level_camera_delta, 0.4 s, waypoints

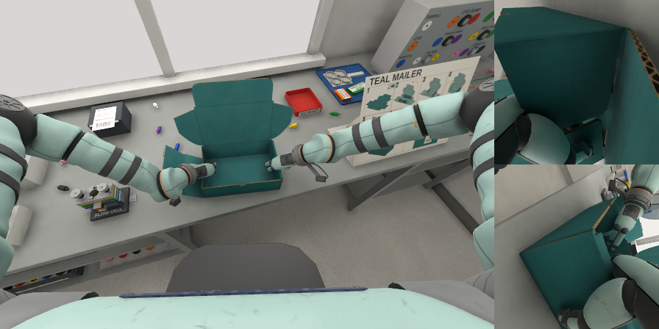R 99 571 345, -9 93 37, -99 -4 -14, 11, tips 13 30 104, 18 55 105, 3 52 105. L -143 567 355, -19 65 74, -98 -6 -20, 0, tips 13 -32 103, 17 -41 104, 5 -41 103. Base. Head -1 55. Camera 597, 0 85 53, 100 0 0

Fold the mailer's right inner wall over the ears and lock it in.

R500499498512499505489t501514495i500491498m500494497 L499502500500500500500t506466479i498523484m499509494 B500500500
